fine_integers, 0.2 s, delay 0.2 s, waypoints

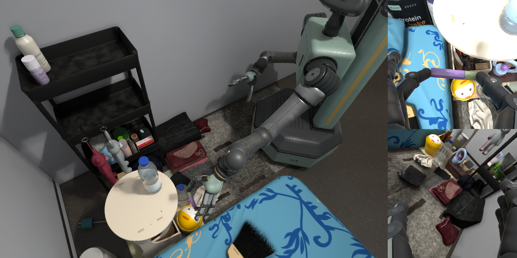R 391 18 368, 41 85 -34, 77 -12 63, 126, tips 0 -75 145, 23 74 147, 0 74 147, -23 74 147. L 493 777 491, 53 47 -71, 59 -80 -9, 63, tips 0 43 145, 23 -78 145, 0 -38 147, -23 -77 145. Camera 398 1082 1352, 16 -58 -80, -97 -24 -2
39135,1786,36789,-14424,-19218,-16595,12610,0,-7530,14509,2303,7363,14674,0,7363,14674,-2303,7363,14674,49329,77672,49069,-25278,-7788,-9931,6336,0,4315,14483,2303,-7770,14498,0,-3791,14663,-2303,-7747,14500

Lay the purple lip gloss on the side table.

39124,1773,36882,-14477,-19145,-16478,12610,0,-7528,14510,2303,7360,14675,0,7360,14675,-2303,7360,14675,56727,84072,50504,-24238,-9183,-10741,4905,0,3167,14382,2303,-7864,14483,0,-2286,14384,-2303,-7755,14493
